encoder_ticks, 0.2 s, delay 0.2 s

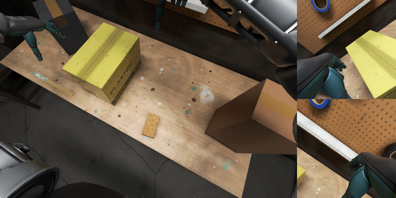R joints 111 -6 -86 66 -106 89 -109, 564 153 418, 0 0 -100, 100 0 0, 96, tips 15 -12 123, 21 106 124, 4 106 125, -13 107 122. L joints -25 54 59 125 73 -94 2, 360 524 290, 0 0 -100, -100 0 0, 96, tips 15 12 123, 21 -106 124, 4 -106 125, -13 -107 122. Torso joints 431. Base. Head 28 69. Camera 209 26 689, 32 17 -93, 47 -88 0
3316,1982,1068,2797,838,3055,812,96,15,-12,123,21,106,124,4,106,125,-13,107,122,1767,2658,2725,3470,2874,982,2076,96,15,12,123,21,-106,124,4,-106,125,-13,-107,122,431,0,0,2048,2367,2830

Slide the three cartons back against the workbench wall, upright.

3316,1982,1068,2798,838,3056,812,96,15,-12,123,21,106,124,4,106,125,-13,107,122,1767,2658,2725,3470,2875,982,2076,96,15,12,123,21,-106,124,4,-106,125,-13,-107,122,431,0,118,2048,2367,2830
